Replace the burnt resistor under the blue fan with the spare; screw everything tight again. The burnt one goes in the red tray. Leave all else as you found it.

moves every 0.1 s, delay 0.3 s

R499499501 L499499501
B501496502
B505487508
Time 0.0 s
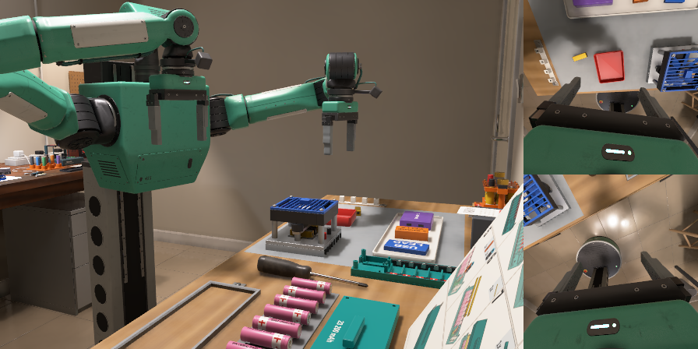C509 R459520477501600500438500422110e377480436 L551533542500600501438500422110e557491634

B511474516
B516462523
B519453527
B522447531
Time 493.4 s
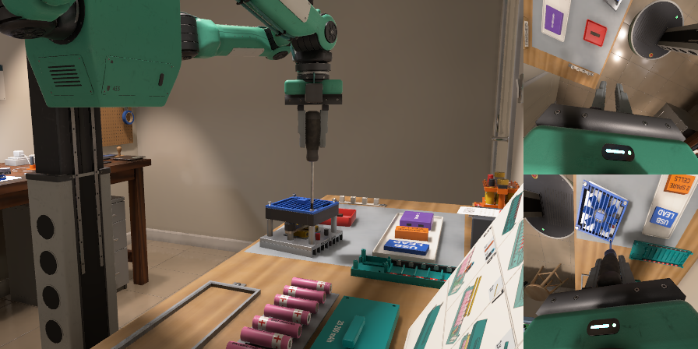C509 R527522475501600500600499493029e463434415 L527472569499600500402499518018e512447656

hold
R496497501
R496492501500496501500
R497492500501477501500
R498495499501456500500
R499499499501447500500
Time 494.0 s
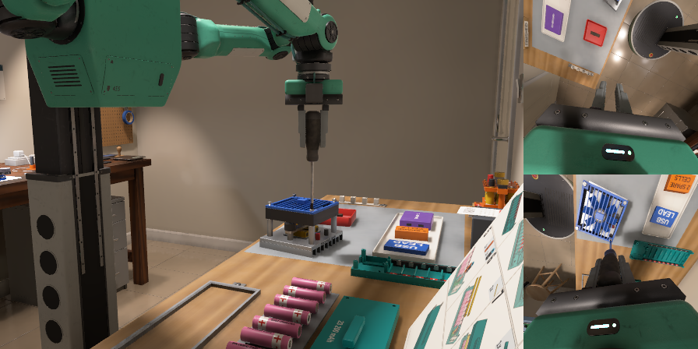C509 R526522475500600500600500493029e463433415 L527472569499600500402499518018e512447656

R499499500500445499500e502508500
R499500500500446499500
R499499500501446499500
R499499500501446500500e501506500
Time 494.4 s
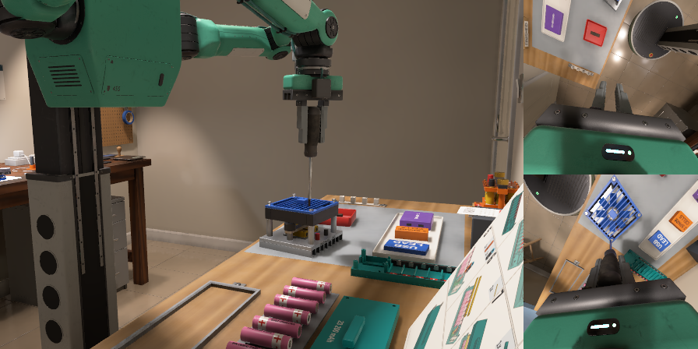C509 R526520475499600500589501546029e463436414 L527472569499600500402499518018e512447656

R498499500501446499500
R499498500501446499500
R499499500500445499500
R499499500500445499500
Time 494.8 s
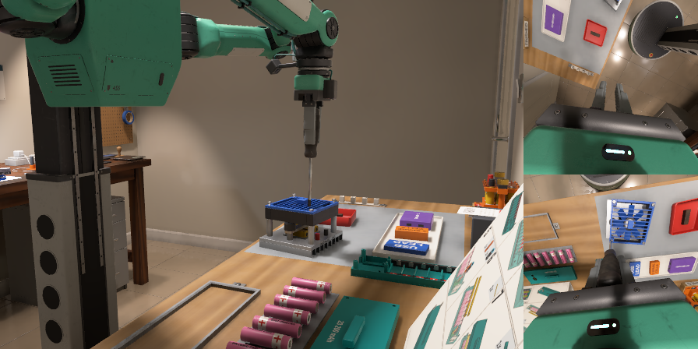C509 R526521475499600500527501596029e463438413 L527472569499600500402499518018e512447656

R498499500501446500500e501503501
R498499500501446500500
R498499500500445499500
R498499500500445499500
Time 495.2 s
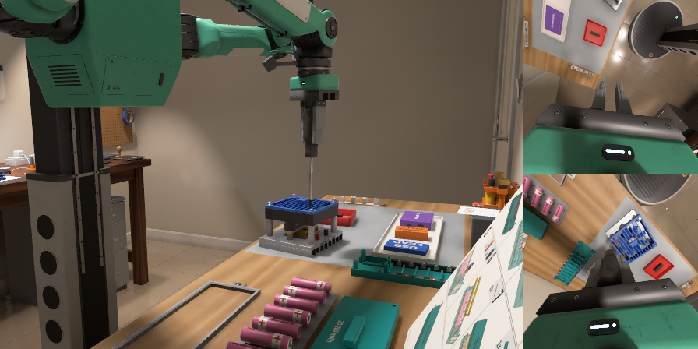C509 R526521476500600500439501580029e462441413 L527472569499600500402499518018e512447656

R498499499501450500500
R498499499501468500500
hold
hold
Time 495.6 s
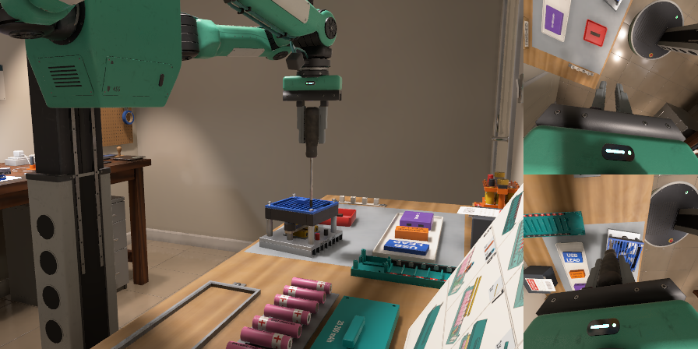C509 R526521476501600500401501510029e462443412 L527472569499600500402499518018e512447656

R498499500499500500500
hold
R499498500500500500500
hold
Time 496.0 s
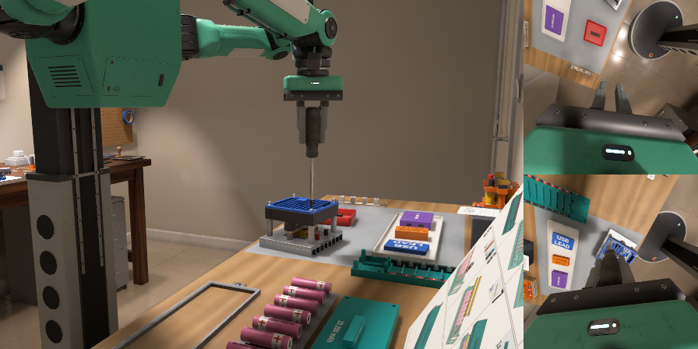C509 R526521476501600500400501491029e462443411 L527472569499600500402499518018e512447656

R499500500
R498502502
R498503502
R498504500
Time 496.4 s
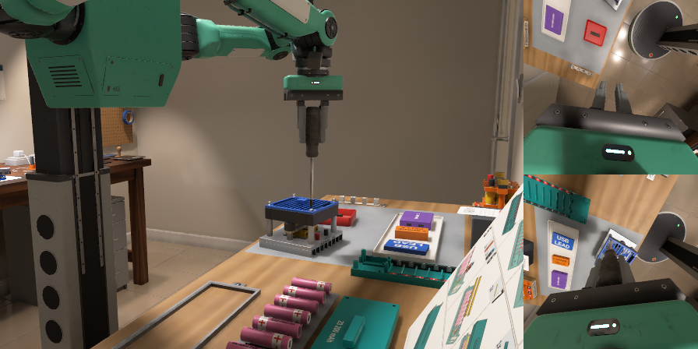C509 R526520476500600500400500491029e462443412 L527472569499600500402499518018e512447656

R499504499
R499503499500503500500
R498503499500517500500
R498503499500531500500e502497503
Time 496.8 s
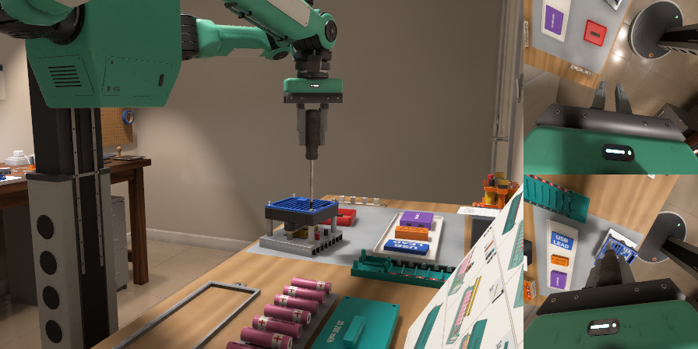C509 R526522476500600500400500491029e463444412 L527472569499600500402499518018e512447656

R498502499499538501500
R498502499499540501500
R498502499499541501500
R498502498500538501500
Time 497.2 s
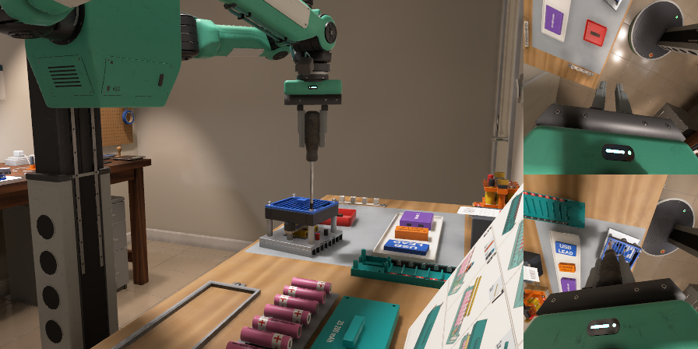C509 R527523476501600500403501523029e463443413 L527472569499600500402499518018e512447656

R497502499500523501500
R497502499
hold
R497502499500501501500
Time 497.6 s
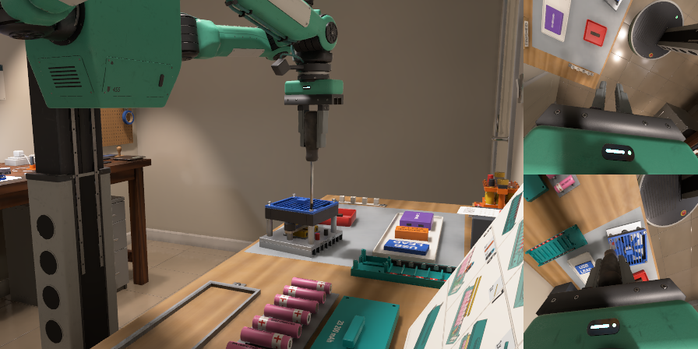C509 R527523476501600500427501568029e463442413 L527472569499600500402499518018e512447656

hold
hold
R497502499500520501500
R497502499499541502500
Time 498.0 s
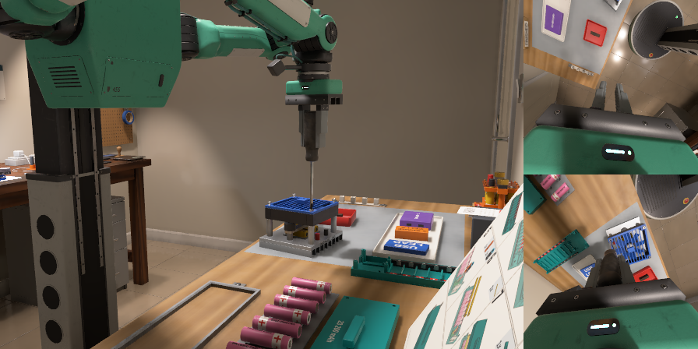C509 R527523476501600500432501573029e463442413 L527472569499600500402499518018e512447656

R497502499499549502500
R497502499500547502500
R496502499500529501500
R496502500500510501500
